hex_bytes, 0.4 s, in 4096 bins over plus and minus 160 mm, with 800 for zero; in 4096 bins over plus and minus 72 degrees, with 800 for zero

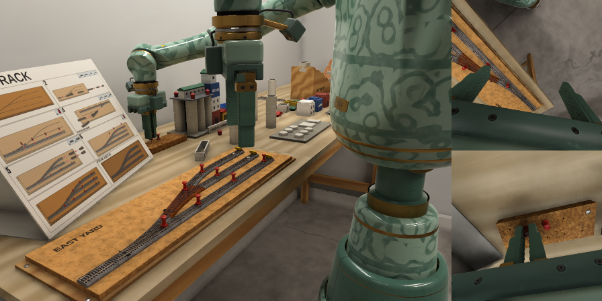R -227 290 1046, 0 100 0, 54 0 84, 9. L 16 137 523, -1 100 -1, 12 0 -99, 110. Base. Camera 318, -1 31 95, 100 3 0

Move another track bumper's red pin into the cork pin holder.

800806870800800800FFF800800800800800800000800800800
